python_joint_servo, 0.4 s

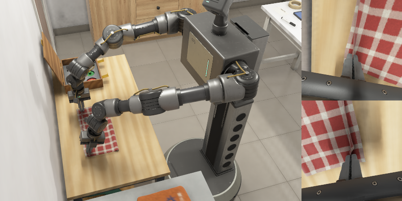R joints 86 13 -124 43 -59 24 -135, 669 -265 820, 1 6 -100, 99 -13 0, 2. L joints 84 -12 -130 34 -46 15 -126, 708 18 819, 29 -9 -95, -95 12 -30, 2. Torso joints 749. Base. Camera 802 1008 2111, -28 -65 -71, -92 39 1
right.servo_j([1.504, 0.232, -2.171, 0.755, -1.030, 0.427, -2.355])
right.gripper.move(0.002)
left.servo_j([1.460, -0.213, -2.268, 0.602, -0.808, 0.265, -2.207])
left.gripper.move(0.002)
torso.move(0.749)
base.move(0.000, 0.000, 0.000)

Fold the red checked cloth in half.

right.servo_j([1.506, 0.235, -2.170, 0.761, -1.030, 0.424, -2.353])
right.gripper.move(0.026)
left.servo_j([1.463, -0.210, -2.265, 0.610, -0.809, 0.261, -2.205])
left.gripper.move(0.026)
